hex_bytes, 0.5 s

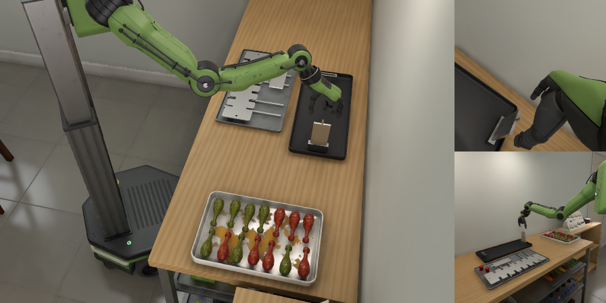R 305 1021 1087, -2 99 -11, 97 -1 -24, 49, tips 15 3 125, 15 90 125, 6 43 74, -10 40 66. Base. Camera 1200, -1 74 67, 100 1 0

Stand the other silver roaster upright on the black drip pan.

7FC8007CD8008008007C380080080080080080080080080080080080080080080C
